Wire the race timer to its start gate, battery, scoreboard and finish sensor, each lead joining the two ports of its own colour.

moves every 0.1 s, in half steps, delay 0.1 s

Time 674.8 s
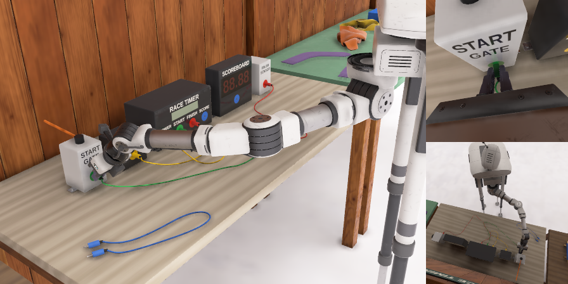C526 R408684570447574542562500578013e526631523

R500500500502502500518
R498500500
hold
R498500500500500502500
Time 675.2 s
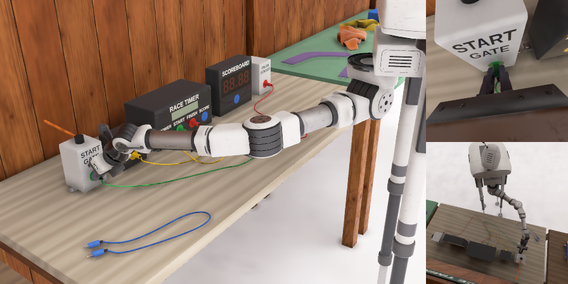C526 R408684570447573543563500578015e526631523

hold
hold
hold
hold
R510488492500496500500
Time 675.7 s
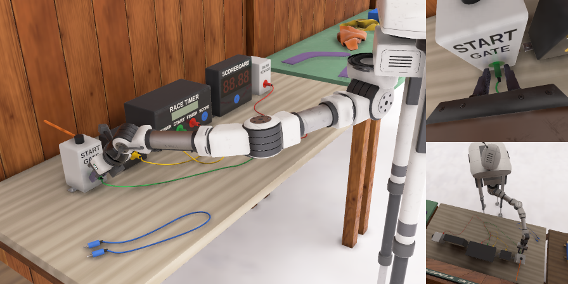C526 R408684570447573543563500578031e526631523

R520476482500488500500
R533462458500476500500
R542458435500464500500
R547466403500450500500
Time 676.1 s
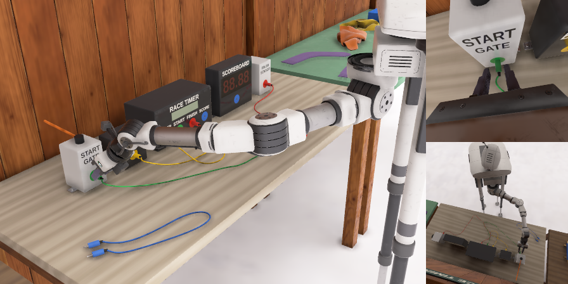C526 R412680566443573538556500583031e530625517

R545480383502440500500
R541492370502434498500
R538498367502432498500
R538500367500430498500e535466481
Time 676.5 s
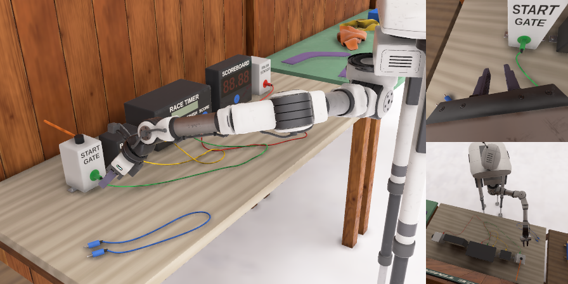C526 R421675540432573509513500599031e543603507

R537500369500432500500e530494476
R533500382502438500500
R529498400500448500500
R521500429500462500500
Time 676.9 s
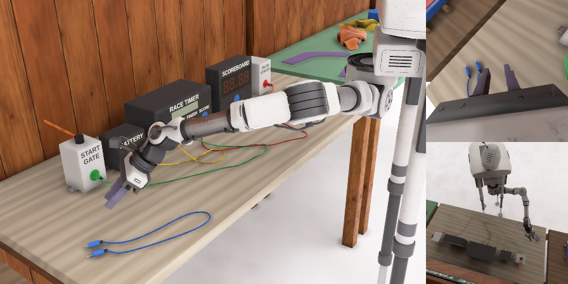C526 R428675515435573479469500595031e548601503

R514500452500476500500
R507500477500488500500
hold
hold
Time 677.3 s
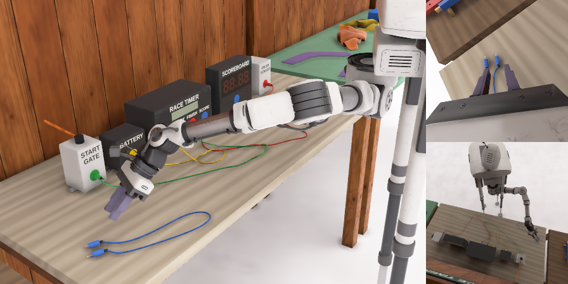C526 R431675506439573469455500589031e549601502

hold
hold
R491512496
R481524492
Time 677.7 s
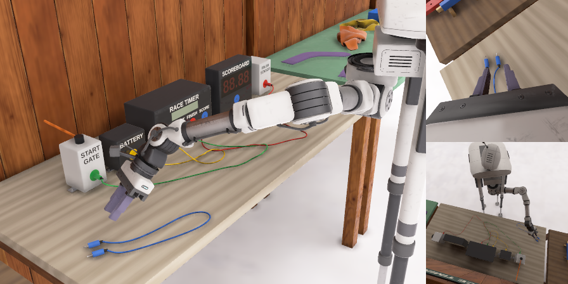C526 R430675506439573469455500589031e548602503

R470544486
R463554482
R463552482
R470544486
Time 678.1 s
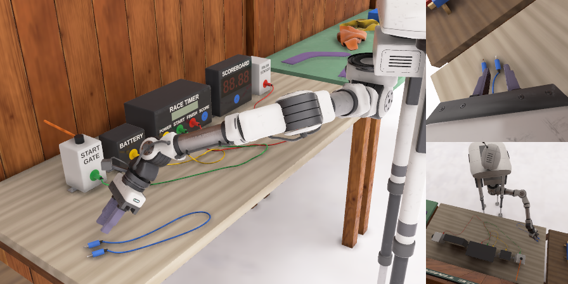C526 R424685503439573469455500589031e542611505

R478534487
R483530492
R489524494
R496518497
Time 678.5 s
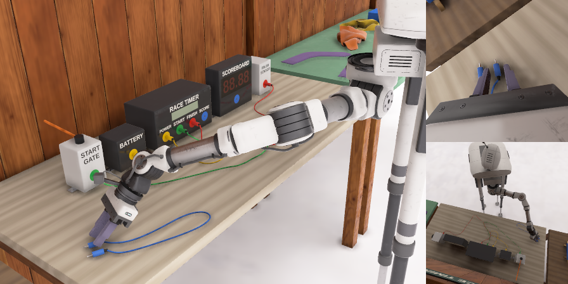C526 R420692501439573469455500589031e539617507

R500510500
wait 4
R500504500
R500506500
hold
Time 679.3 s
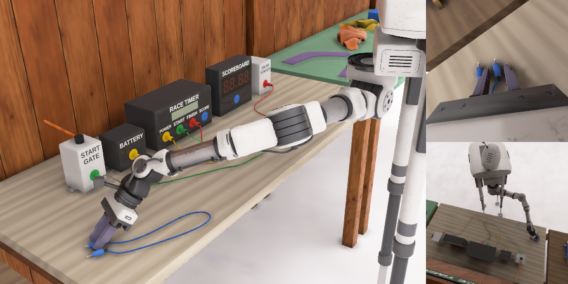C526 R420693501439573469455500589031e539618507

hold
R500504502500500498469
R500502500
R500502500502500500500
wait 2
